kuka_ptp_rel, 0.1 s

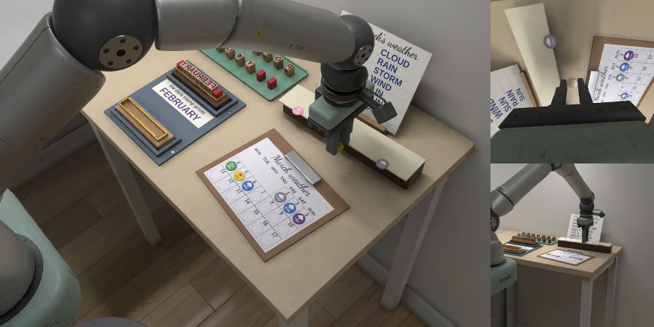R joints 28 47 15 80 -13 54 -100, 621 -194 849, 0 0 -100, -100 -1 0, 21. Torso joints 470. Camera 152 -555 1548, 36 50 -79, 74 -67 -9

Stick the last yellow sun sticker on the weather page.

PTP_REL {A1 0.20, A2 -2.60, A3 -0.31, A4 5.51, A5 0.27, A6 -3.07, A7 1.84}
GRIP(19.0)
